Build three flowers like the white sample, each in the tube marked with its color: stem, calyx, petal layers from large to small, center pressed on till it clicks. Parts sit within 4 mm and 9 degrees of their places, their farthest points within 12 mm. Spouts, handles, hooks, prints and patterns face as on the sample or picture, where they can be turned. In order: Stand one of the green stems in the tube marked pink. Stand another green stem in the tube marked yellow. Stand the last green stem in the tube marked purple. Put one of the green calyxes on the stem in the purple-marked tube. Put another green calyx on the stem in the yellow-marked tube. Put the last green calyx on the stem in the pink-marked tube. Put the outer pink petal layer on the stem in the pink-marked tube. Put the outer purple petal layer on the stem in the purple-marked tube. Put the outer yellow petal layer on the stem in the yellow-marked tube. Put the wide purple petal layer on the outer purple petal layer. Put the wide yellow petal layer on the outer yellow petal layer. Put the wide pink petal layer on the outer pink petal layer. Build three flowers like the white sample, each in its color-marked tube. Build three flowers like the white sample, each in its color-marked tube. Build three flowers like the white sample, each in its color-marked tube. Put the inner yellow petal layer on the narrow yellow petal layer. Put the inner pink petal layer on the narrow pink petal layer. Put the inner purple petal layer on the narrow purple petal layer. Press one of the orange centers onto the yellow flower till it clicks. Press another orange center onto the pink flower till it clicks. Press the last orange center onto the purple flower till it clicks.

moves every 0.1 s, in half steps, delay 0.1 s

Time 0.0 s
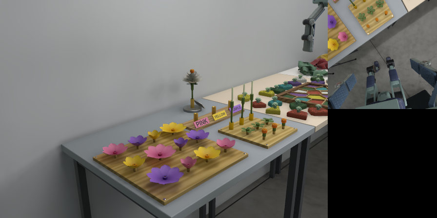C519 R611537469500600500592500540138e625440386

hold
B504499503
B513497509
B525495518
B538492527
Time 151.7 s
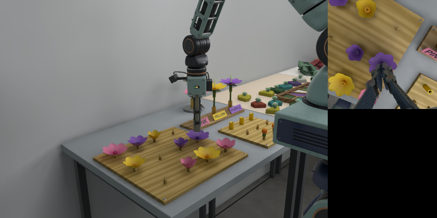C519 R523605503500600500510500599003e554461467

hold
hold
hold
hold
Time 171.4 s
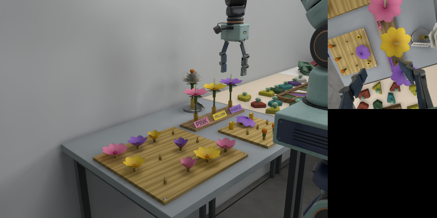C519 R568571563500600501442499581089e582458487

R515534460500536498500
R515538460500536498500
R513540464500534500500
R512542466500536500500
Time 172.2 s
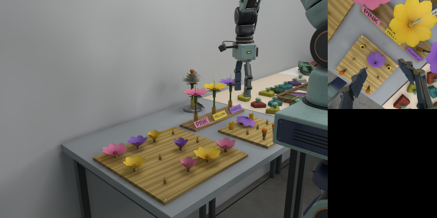C519 R573587549500600500490500599089e579457485

R507552477500536500500
R507552479500532500500
R507546481500522500500
R506538485500512500500
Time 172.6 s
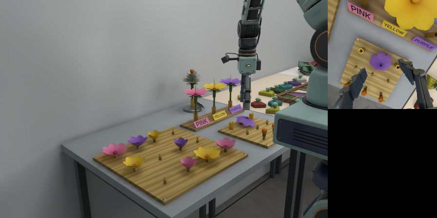C519 R575600543500600500518500598089e576462489

R503522492
hold
hold
R500510502500496500500
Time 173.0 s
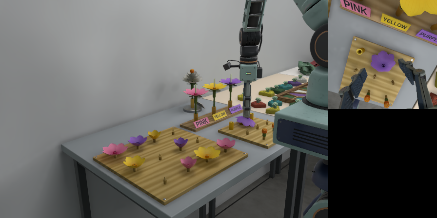C519 R575604542500600500522500598089e576463490

R498522502500494500500
R498532502
R500534502
R502532500
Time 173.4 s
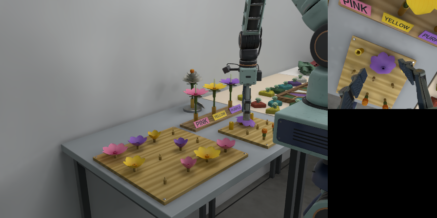C519 R575608542500600500519500598089e576465493

R500528500
R500520500
R500514500
hold
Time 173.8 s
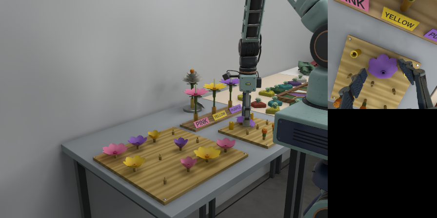C519 R575615542500600500519500598089e576469497

hold
hold
R500500500500500500474
hold
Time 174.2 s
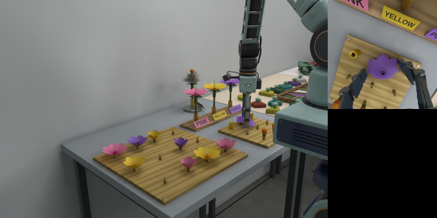C519 R575615542500600500519500598089e576469498

hold
hold
hold
hold
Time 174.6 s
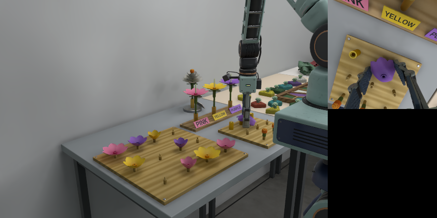C519 R575615542500600500519500598063e576469498

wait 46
R500498500
R500496500
R500492500
R500488500e490494489
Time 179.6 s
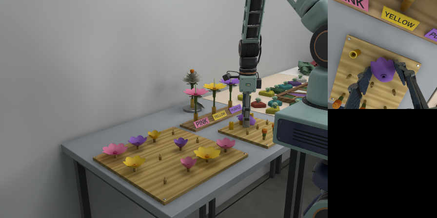C519 R575614542500600500519500598063e576469497

R500482500e490490485
R498476500e498486484
R500474500
R500472500
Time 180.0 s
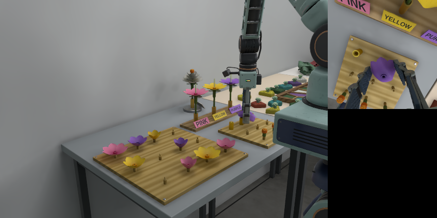C519 R575610542500600500519500598063e575466494

R500476500
hold
hold
hold
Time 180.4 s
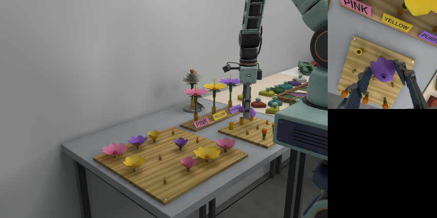C519 R575606542500600500519500598063e575464492

R500500500
hold
R493500495
R486500490
R475498483
R467498478
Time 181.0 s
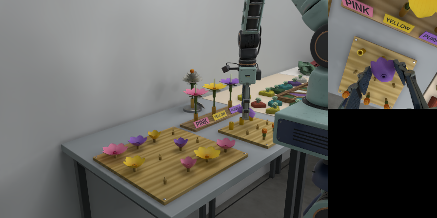C519 R574607541500600500519500598063e574464491

R456498470502502502500
R449498465503506504500
R445498463503510506500
R446500463503512508500
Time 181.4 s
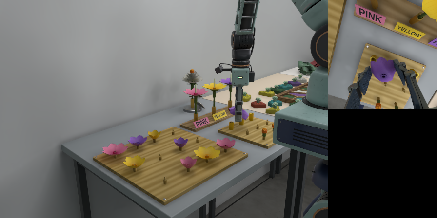C519 R563606533498600501522499597063e570461485

R445498463503512510500
R445498463503512510500
R445498463503512510500
R443498463503512510500
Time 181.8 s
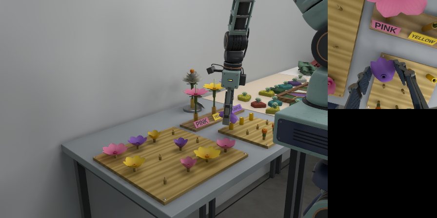C519 R552606526493600504531498595063e569459481

R441498470505512507500
R438500474503512508500
R435500485503512510500
R434500493503512510500
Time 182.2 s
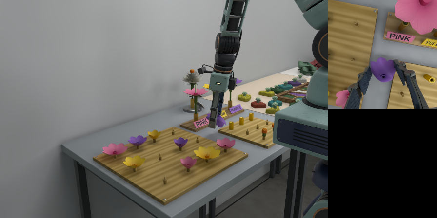C519 R537606518486599509541498591063e565458476

R433500499503512510500
R432500505505512509500
R435502515505512507500
R434502519503512510500
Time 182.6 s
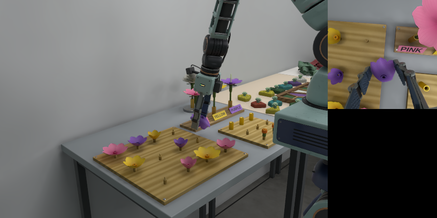C519 R522606519481597513549498587063e558461474

R436502523503512510500
R439500525505512509500
R435500525505512509500
R437502525505510507500e464522491
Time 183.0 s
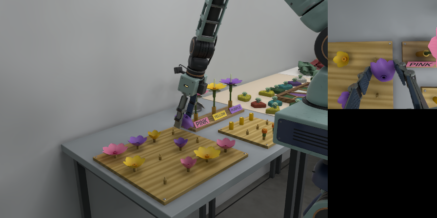C519 R508606523476595518557499582063e552465474

R439506525503508506500e460528489
R442512522503506506500e463530495
R460522516e473530506
R477532509e482528517
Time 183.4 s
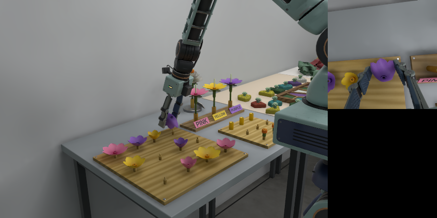C519 R495608528473594521562500578063e544472472

R491528505e493520519
R498520500e498512516
R500510500e501506510
Re503502504
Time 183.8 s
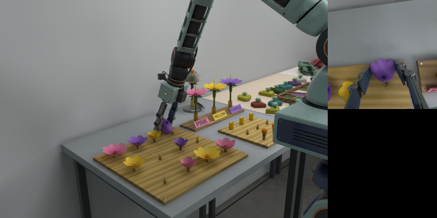C519 R493614529473594521562500578063e543475475

hold
hold
R503500495
R509500493
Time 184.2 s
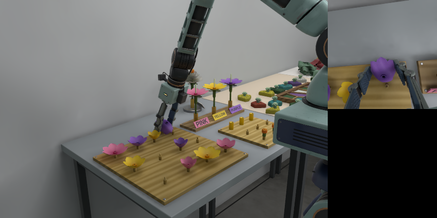C519 R493614529473594522562500578063e543475475

R511500492
R511500492
R511496490
R511494490
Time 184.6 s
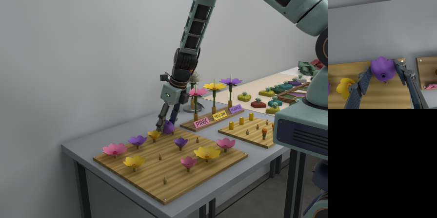C519 R495614528473594522562500578063e545474476

R511492492
R509490495
R507488493
R507490493
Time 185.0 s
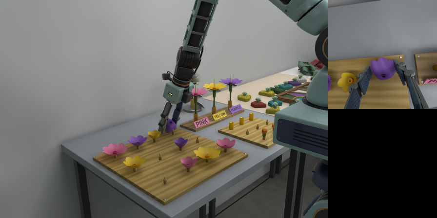C519 R498612526473594522562500578063e547471476

R507490493
R509490495
R509490493
R509492493
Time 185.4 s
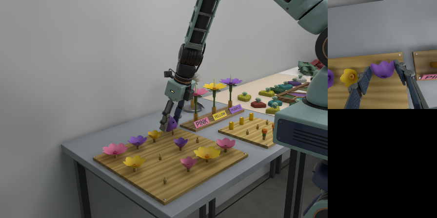C519 R499609524473594522562500578063e548469474

R509492493
R507494495
hold
R502500498
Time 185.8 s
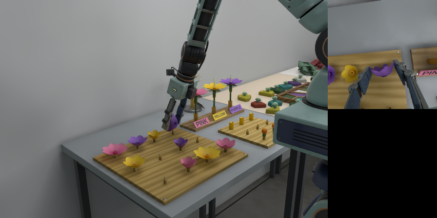C519 R501608523473594522562500578063e550467474

hold
hold
hold
hold
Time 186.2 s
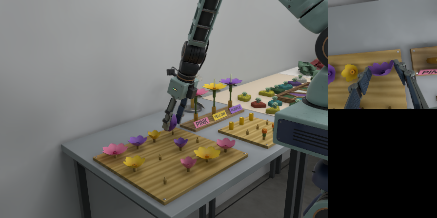C519 R502608523473594522562500578063e550467473

hold
hold
hold
hold
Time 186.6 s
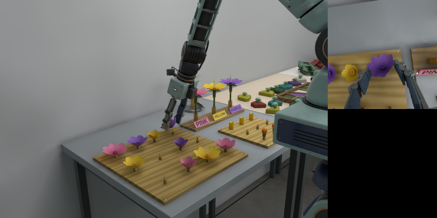C519 R501608523473594522562500578063e550467473

hold
hold
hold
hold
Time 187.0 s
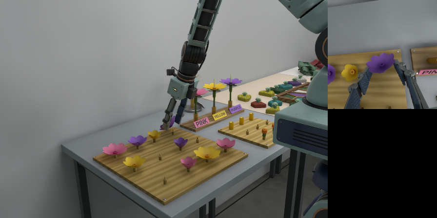C519 R502608523473594522562500578063e550467473

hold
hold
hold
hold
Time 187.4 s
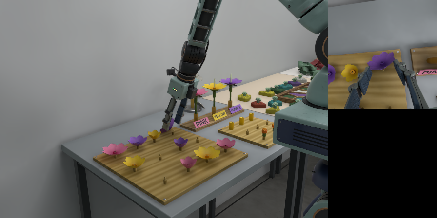C519 R502608523473594522562500578063e550467473

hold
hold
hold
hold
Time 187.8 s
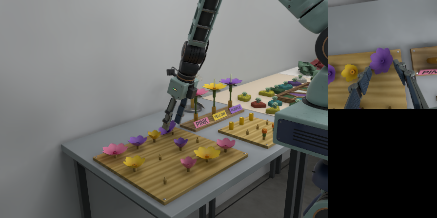C519 R502608523473594522562500578063e550467473

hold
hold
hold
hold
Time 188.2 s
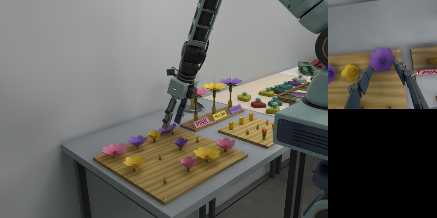C519 R502608523473594522562500578063e550467473

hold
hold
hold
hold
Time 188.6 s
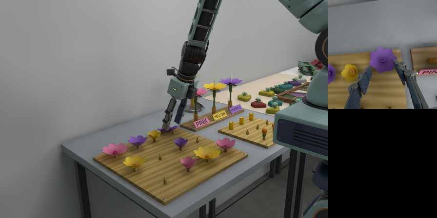C519 R502608523473594522562500578063e550467473

R500498500500500498525
R498492502495502497500
R495484505491504493500
R491486511484508486500
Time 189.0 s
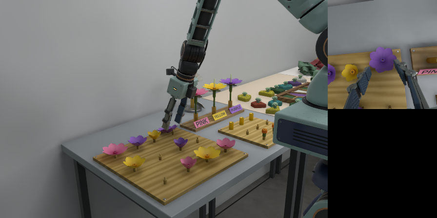C519 R501606523475595519563501578077e547467469

R488492514477510481500
R488498516477510479500
R490502517477510479500
R490504515477510479500
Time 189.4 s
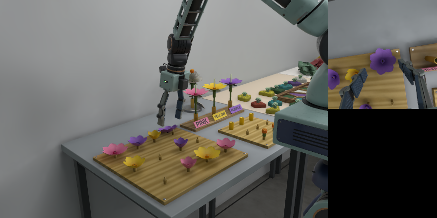C519 R499605525488599507567503574088e538474465

R488506516477512477500
R488506514475512479500
R488504514475510481500
R488504516479508483500
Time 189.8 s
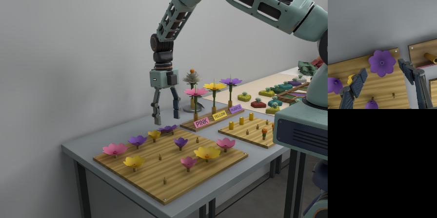C519 R497606529506599486575504566088e531493476

R488504514484506486500
R493502507491504493500
hold
R500500498500500500500
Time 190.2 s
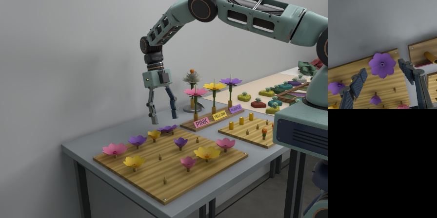C519 R495607532514596476578504563088e530503482

hold
R498500500
R500500500
R501508496498500498500
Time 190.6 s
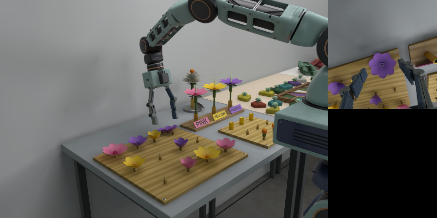C519 R495607531515596476578504563088e530503482

R505516491497500496500
R507524489499500496500
R507526489499500496500
R505526493
